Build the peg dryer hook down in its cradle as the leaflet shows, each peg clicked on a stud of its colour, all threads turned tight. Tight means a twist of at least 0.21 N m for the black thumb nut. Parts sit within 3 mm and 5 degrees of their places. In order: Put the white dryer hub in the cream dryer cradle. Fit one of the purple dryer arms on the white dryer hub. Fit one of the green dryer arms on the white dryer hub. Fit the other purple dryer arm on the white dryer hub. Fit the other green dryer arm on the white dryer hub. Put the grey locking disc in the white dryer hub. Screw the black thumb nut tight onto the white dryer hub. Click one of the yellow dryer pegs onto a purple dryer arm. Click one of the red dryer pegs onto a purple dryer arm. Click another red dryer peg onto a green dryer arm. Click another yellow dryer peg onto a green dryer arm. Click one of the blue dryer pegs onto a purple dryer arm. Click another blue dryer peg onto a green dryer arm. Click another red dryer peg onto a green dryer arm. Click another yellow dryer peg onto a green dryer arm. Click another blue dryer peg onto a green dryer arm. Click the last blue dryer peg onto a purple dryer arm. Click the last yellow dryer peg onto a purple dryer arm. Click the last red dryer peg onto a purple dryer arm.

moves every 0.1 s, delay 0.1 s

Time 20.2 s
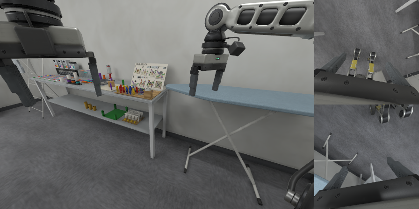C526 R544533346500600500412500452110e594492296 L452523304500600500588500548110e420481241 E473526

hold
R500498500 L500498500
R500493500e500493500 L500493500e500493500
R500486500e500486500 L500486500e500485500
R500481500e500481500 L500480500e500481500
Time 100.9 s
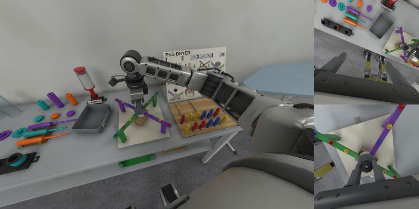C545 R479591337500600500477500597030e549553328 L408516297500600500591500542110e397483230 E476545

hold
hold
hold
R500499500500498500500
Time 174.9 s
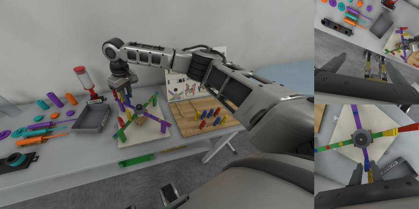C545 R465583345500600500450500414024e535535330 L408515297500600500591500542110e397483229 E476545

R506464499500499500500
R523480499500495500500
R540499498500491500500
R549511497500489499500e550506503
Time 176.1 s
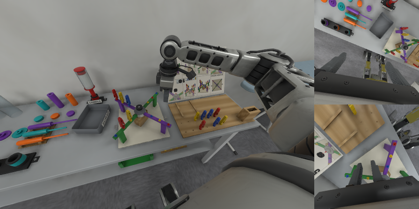C545 R513583343500600501486501401024e583537324 L408516297500600500591500542110e397483229 E476545

R549514497500488500500
R549514497500488499500
R549514497500489499500
R549515498500489500500
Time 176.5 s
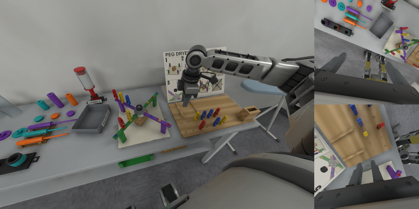C545 R532589342500600500502500400024e601537312 L408516297500600500591500542110e397483229 E476545

R549515498500489500500
R545513497500490500500
R538510498500491500500
R522506499500494499500
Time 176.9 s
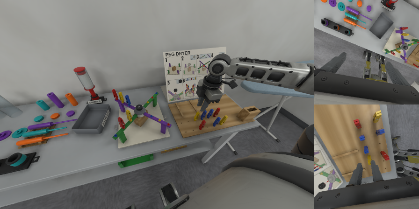C545 R554595342500600500518500402024e614533298 L408516297500600500591500542110e397483229 E476545

hold
hold
hold
R500507501
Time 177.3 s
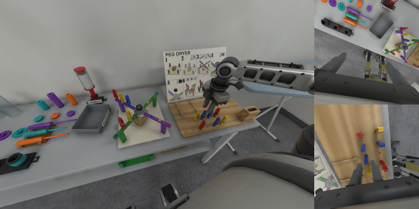C545 R562598341500600500525500403024e616532294 L408516297500600500591500542110e397483229 E476545

R500515501
R499519500
R499518500
R500514500
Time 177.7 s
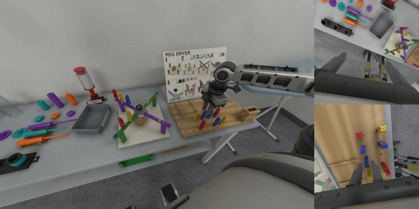C545 R562603341500600500525500403024e615533295 L408516297500600500591500542110e397483229 E476545

R500510500
R500505500
hold
R500500500
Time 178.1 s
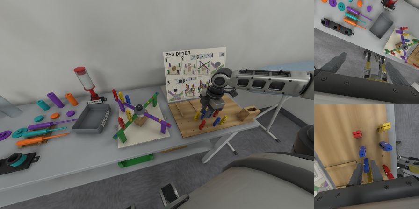C545 R562608341500600500525500403024e615534296 L408516297500600500591500542110e397483229 E476545

R500500500500500500476
hold
hold
hold
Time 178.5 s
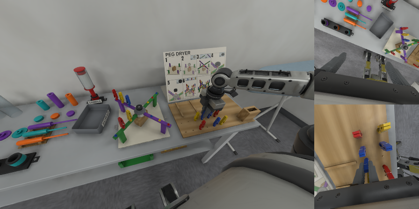C545 R562608341500600500525500403011e615534296 L408516297500600500591500542110e397483229 E476545

R500498500
R500488500
R500475500
R500466500
R497462499
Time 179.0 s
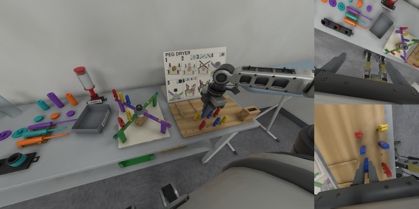C545 R562604341500600500525500403011e615533295 L408516297500600500591500542110e397483229 E476545

R485464495500497500500
R472470490500494500500
R461482486499491500500
R455491484499490500500e482504528
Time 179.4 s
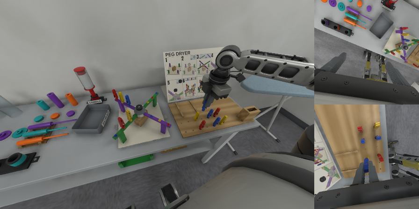C545 R558588340500600501528500404011e614532297 L408516297500600500591500542110e397483229 E476545

R453495484500490500500e477504530
R452495483500490501500e473503531
R452495482500489501500e469505531
R452495483500489500500
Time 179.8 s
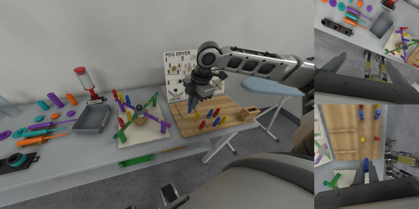C545 R535583331500600500544500410011e604534310 L408516297500600500591500542110e397483229 E476545

R452495483499490500500
R452495483500490501500
R453495483500490501500
R453495483500489500500
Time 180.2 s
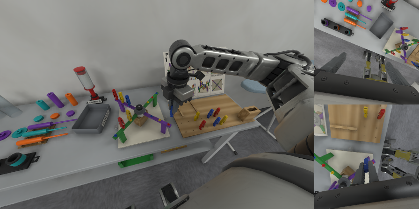C545 R517581324501600500556500417011e585536323 L408516297500600500591500542110e397483229 E476545

R452495483500489500500
R452495483500490500500e449497513
R453495483500490501500e449494508
R452495483500489501500
